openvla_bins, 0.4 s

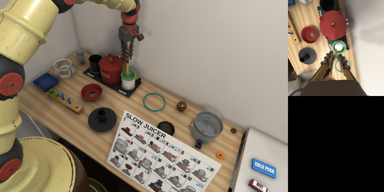R -88 -209 988, -10 62 77, 69 -52 51, 20. Base. Camera 904, 9 -62 -78

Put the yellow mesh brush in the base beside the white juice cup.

180 110 164 128 128 128 20 128 128 128
